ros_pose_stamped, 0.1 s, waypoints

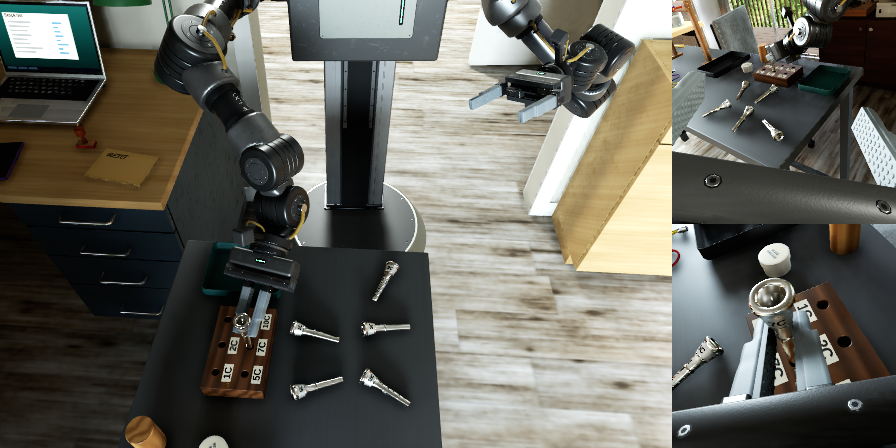R 815 -217 90, 85 -25 -46, -29 -96 0, 14. L 469 222 257, 53 -84 -7, -80 -47 -37, 110. Camera 1190 -75 789, -65 0 -76, 0 100 0
right_pose: {position: {x: 0.8152, y: -0.2174, z: 0.0898}, orientation: {x: 0.844, y: -0.125, z: 0.516, w: 0.074}}
right_gripper: {position: 0.0140}
left_pose: {position: {x: 0.4692, y: 0.2222, z: 0.2574}, orientation: {x: 0.562, y: -0.469, z: 0.649, w: 0.210}}
left_gripper: {position: 0.1100}

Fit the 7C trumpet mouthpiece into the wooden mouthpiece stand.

right_pose: {position: {x: 0.8148, y: -0.2172, z: 0.0771}, orientation: {x: 0.844, y: -0.127, z: 0.515, w: 0.077}}
right_gripper: {position: 0.0000}
left_pose: {position: {x: 0.4697, y: 0.2225, z: 0.2576}, orientation: {x: 0.562, y: -0.469, z: 0.649, w: 0.210}}
